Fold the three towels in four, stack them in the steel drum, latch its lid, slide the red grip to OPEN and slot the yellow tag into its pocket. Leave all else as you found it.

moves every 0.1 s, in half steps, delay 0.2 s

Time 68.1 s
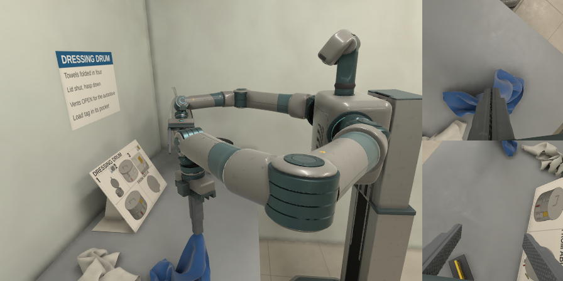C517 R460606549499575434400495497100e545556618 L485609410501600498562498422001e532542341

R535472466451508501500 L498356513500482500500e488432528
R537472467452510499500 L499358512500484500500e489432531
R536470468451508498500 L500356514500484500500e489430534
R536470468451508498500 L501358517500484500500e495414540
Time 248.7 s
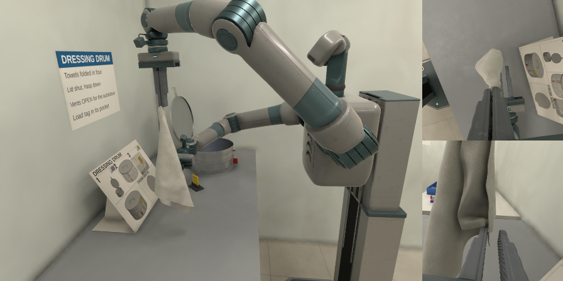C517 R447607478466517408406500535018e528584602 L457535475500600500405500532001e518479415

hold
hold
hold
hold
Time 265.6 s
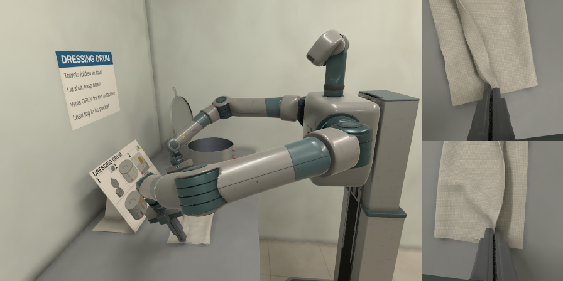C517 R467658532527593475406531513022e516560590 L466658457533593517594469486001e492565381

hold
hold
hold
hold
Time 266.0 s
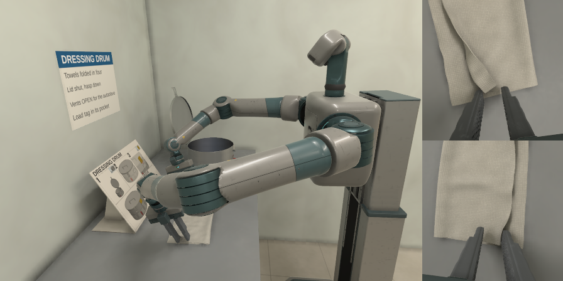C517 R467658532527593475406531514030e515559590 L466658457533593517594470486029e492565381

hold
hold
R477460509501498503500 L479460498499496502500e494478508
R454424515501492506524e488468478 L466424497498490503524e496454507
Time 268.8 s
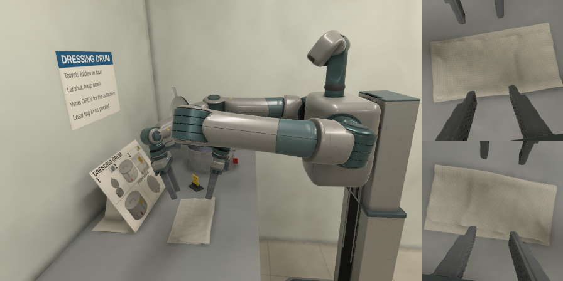C517 R457632495528596498493500400054e503551551 L491632493472596502507500600053e486537417

R488594504502502530500 L490588501503502521500
R485630504503502543500 L488624499503502528500e489596538
R482634505503502543500e504542529 L489626502503502528500e493604543
R487614501502502533500e506540513 L494610501503502521500e494592534
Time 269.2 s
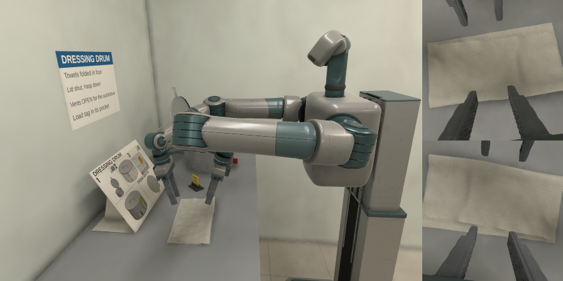C517 R455645496515599500492501400050e503555555 L490644493464593503508500600049e485546420

R494588501499500519500 L499586502503502514500e500576522
R498552499499500509500 L500552500
R500526500 L500526500
R502508501
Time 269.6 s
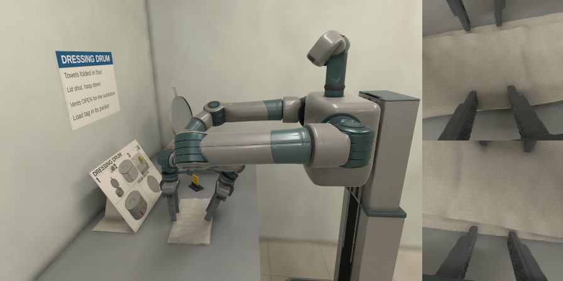C517 R454661496501600500491500400050e504561557 L489660493455589504509500600049e485559425

R502506501500500500490 L503506499500500500490
R502506501500500500490 L503506499500500500490
R502506501500500500490 L503506499501500498490
R502506501500500500490 L503506499499500497490
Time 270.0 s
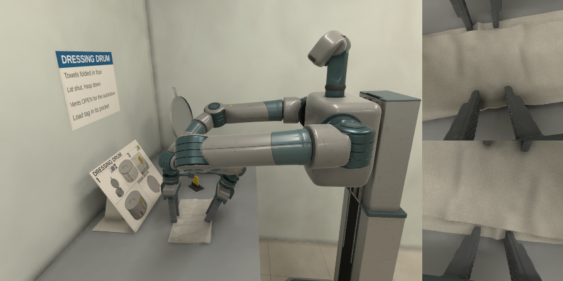C517 R453662496500600500491500400040e504562557 L488660493454589504509500600040e485560425

R502506501500500500490 L503506499499500497490
R502506501500500500490 L503506499499500497490
R502506501500500500490 L503506499501500498490
R502506501500500500490 L501506498501500498490
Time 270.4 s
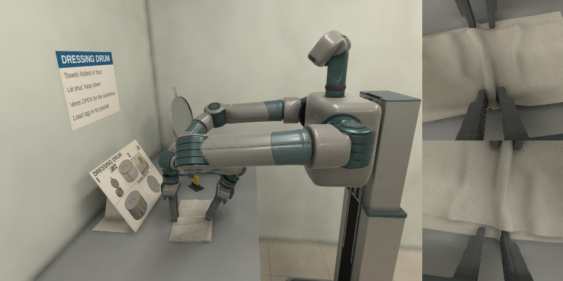C517 R453662496500600500491500400020e504562557 L489661493454589504509500600020e485560425

R502506501500500500492 L501506498501500498491
R502506501500500500495 L503506499500500500494
L503506499498500499494
L503506499
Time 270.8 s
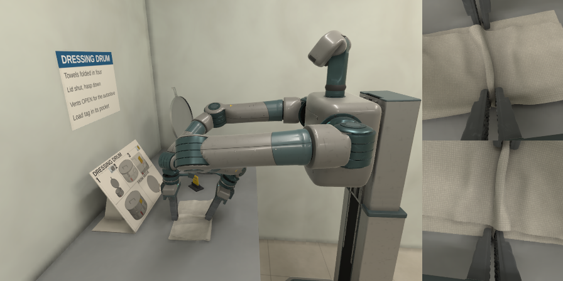C517 R453662496500600500491500400003e504562557 L488660493454589505509500600006e485560425

L503506499499500497500
hold
hold
hold
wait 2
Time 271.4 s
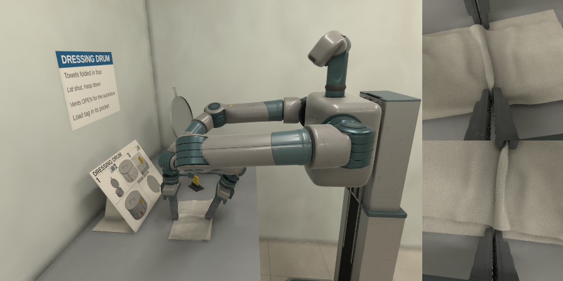C517 R453662496500600500491500400003e504562557 L488660493454589504509500600006e485560425

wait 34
R503472502 L503474499
R503436502501502498500 L504438498499502497500
R502396504499508494500 L501398496500506493500e501412467
R504370505498512489500 L503374492499512487500e504388450
R504360508498516484500 L502364489497516483500e512378443
R504358512498518482500 L502364489496518481500e518382437
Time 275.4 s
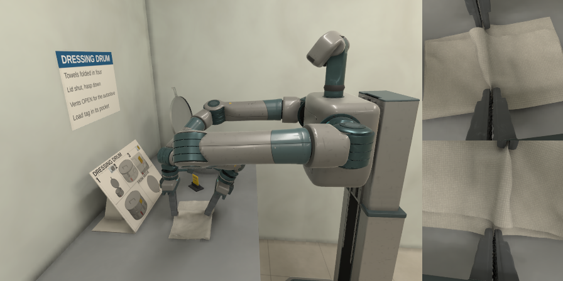C517 R453652497502600500489500401003e504554559 L488650493456590505511500599003e485549421

R502360516497520483500 L498364492496520481500
R498360521497524483500 L493364493498524482500
R496360528497526486500 L488366497496528485500
R495360533496530488500e512442508 L482368498494530487500
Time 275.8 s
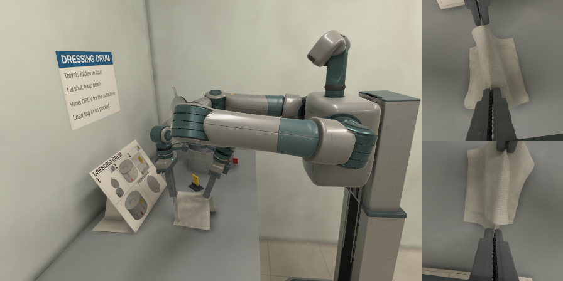C517 R454628499511599497478500402003e505543560 L488628491466594507522500598003e488530410

R491364539495534489500e513440509 L477370502494534487500
R488370547495538489500 L472374506496536488500
R480388559497542491500 L459390514497540491500
R473408569497544493500 L446412524497544493500
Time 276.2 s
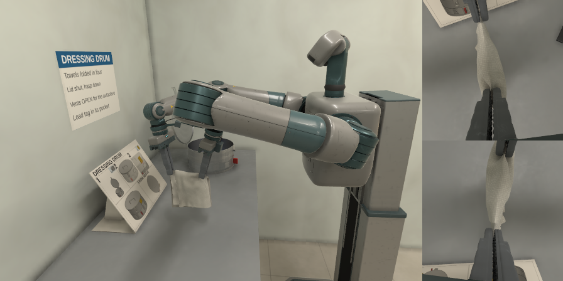C517 R452608503516598493464500407003e507535562 L485608491474596509536501593003e492520404

R467432579499546497500 L433436532498548496500e498502511
R462450585500548500500 L426452539498548499500
R460462589500548500500 L422462544499548502500
R460468589500548500500 L418468546499548502500
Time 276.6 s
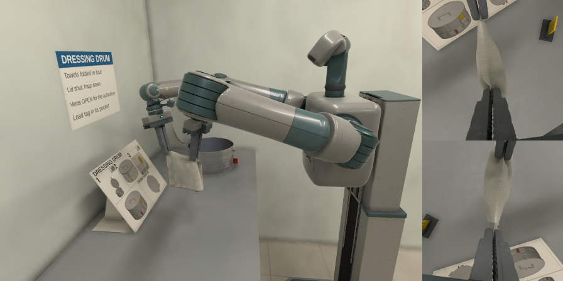C517 R447591515518597486439500421003e510527567 L475591495482597514561500579003e494517402

R457476589500548500500 L416476550499550502500
R456484591502548501500 L411484554502550501500
R456490591502548501500 L408492559501548503500
R456494591501548503500 L404496561501548503500
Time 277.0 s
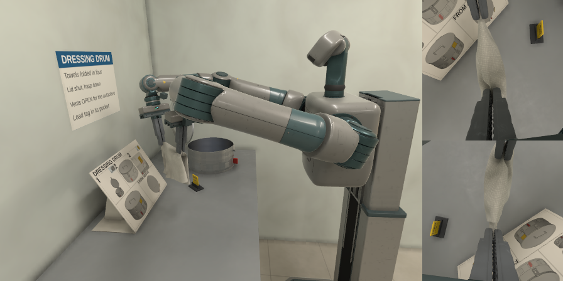C517 R441586529514597482422500438003e512527571 L462586502486598517578500562003e492520407

R457494589499546504500 L405496564498548506500
R459492586499546509500 L406496562498546511500
R461490580497544515500 L408492561496544517500
R467488572498542518500 L416490557496542521500
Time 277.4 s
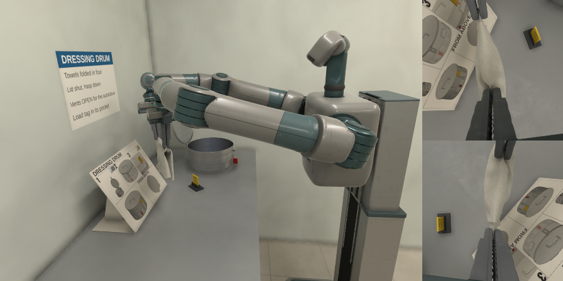C517 R432585546507597478406499465003e512529574 L444585514492597521594500535003e489527426

R478488550497530515500 L442490540496530517500
hold
hold
L497500493499500504500
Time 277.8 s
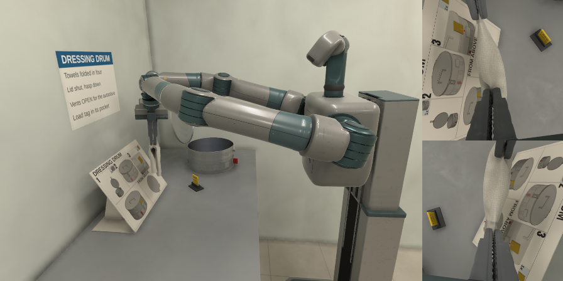C517 R426584557494597476401490486003e516528582 L432583523489597522599509514003e490529440

hold
hold
hold
hold
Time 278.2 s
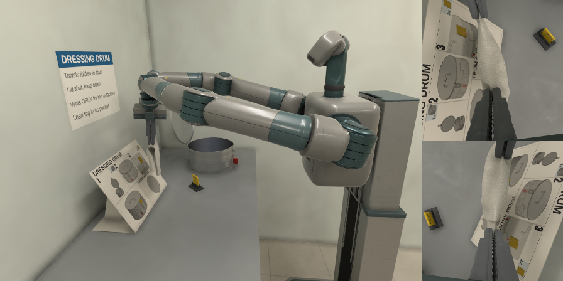C517 R426583557493597476401490487003e516528582 L431584523487597521599511513003e490529440

hold
R506498494e495498489 L504498493
hold
hold
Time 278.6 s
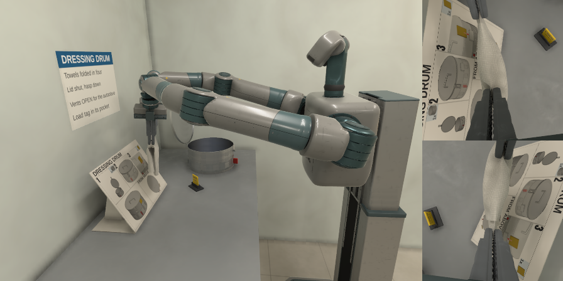C517 R426583558493597476401490487003e516528582 L431584523487597521599511513003e490529440

L505498496
hold
hold
hold
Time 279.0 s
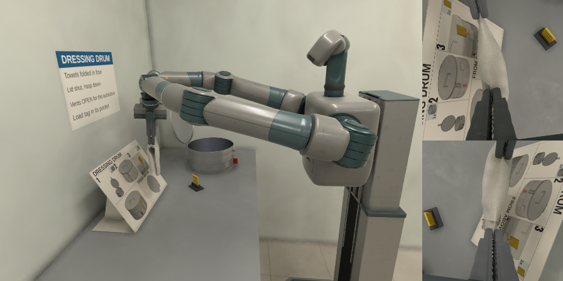C517 R426583557493597476401489487003e516527582 L431584523487597521599511513003e490529440

hold
hold
hold
hold
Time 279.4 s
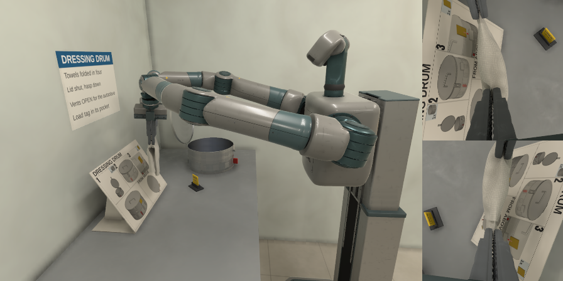C517 R426584557493597476401490487003e516527582 L431584523487597521599511513003e490529440

hold
hold
hold
hold
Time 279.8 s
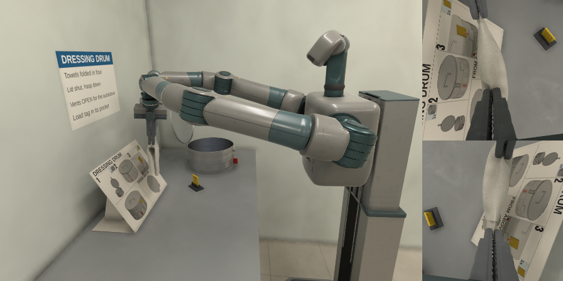C517 R426584557493597476401490487003e516527582 L431584523487597521599511513003e490529440

hold
hold
B500497494
B500490481
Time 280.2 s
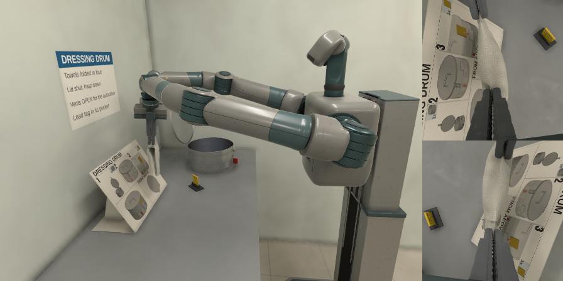C517 R426584557493597476401490487003e516527582 L431584523487597521599511513003e490529440

B500481465
B500473450
B500467439
L507498507497500501500 B500464432
